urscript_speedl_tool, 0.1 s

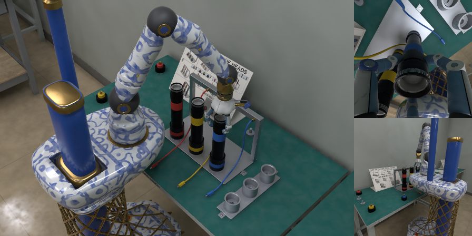R 170 1157 1211, -2 100 2, -60 0 -80, 51, tips 0 -31 146, 26 19 146, -32 17 146. Base. Camera 2132, 0 68 73, 100 0 0

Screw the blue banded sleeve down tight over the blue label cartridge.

speedl(in_tool([-0.002, 0.005, 0.002, 0.01, -0.02, 1.92]), a=5)
rq_move(191)
set_thumb([0.000, 0.000, 0.000])
set_index([0.009, 0.003, 0.015])
set_middle([0.000, 0.000, 0.000])
set_base([0.000, 0.000, 0.00])
